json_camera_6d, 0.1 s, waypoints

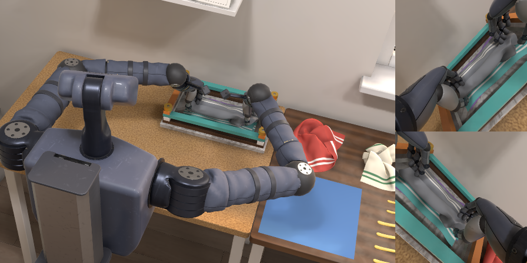R 165 -49 1966, -7 70 71, 8 -71 70, 29, tips 15 25 124, 21 68 125, 4 69 125, -12 68 122, -28 70 109. L -16 -93 1993, -7 70 71, -51 59 -63, 29, tips 15 -25 124, 21 -69 126, 4 -68 125, -12 -68 122, -28 -70 109. Base. Camera 2144, 8 -72 -69
{"right": {"position": [0.165, -0.049, 1.966], "rotation": [-0.995, -0.100, 0.006, 0.075, -0.707, 0.703], "gripper": 0.029, "thumb": [0.015, 0.025, 0.124], "index": [0.021, 0.068, 0.125], "middle": [0.004, 0.069, 0.125], "ring": [-0.012, 0.068, 0.122], "little": [-0.028, 0.070, 0.109]}, "left": {"position": [-0.016, -0.093, 1.993], "rotation": [0.858, 0.403, -0.319, -0.510, 0.588, -0.628], "gripper": 0.029, "thumb": [0.015, -0.025, 0.124], "index": [0.021, -0.069, 0.126], "middle": [0.004, -0.068, 0.125], "ring": [-0.012, -0.068, 0.122], "little": [-0.028, -0.070, 0.109]}, "base": [0.000, 0.000, 0.000]}

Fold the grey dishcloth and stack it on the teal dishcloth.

{"right": {"position": [0.166, -0.050, 1.966], "rotation": [-0.995, -0.097, -0.004, 0.066, -0.711, 0.700], "gripper": 0.029, "thumb": [0.015, 0.024, 0.124], "index": [0.021, 0.069, 0.126], "middle": [0.004, 0.069, 0.126], "ring": [-0.012, 0.069, 0.122], "little": [-0.028, 0.070, 0.110]}, "left": {"position": [-0.015, -0.094, 1.992], "rotation": [0.857, 0.408, -0.313, -0.510, 0.590, -0.626], "gripper": 0.029, "thumb": [0.015, -0.024, 0.124], "index": [0.021, -0.069, 0.125], "middle": [0.004, -0.069, 0.125], "ring": [-0.012, -0.068, 0.122], "little": [-0.027, -0.071, 0.109]}, "base": [0.000, 0.000, 0.000]}
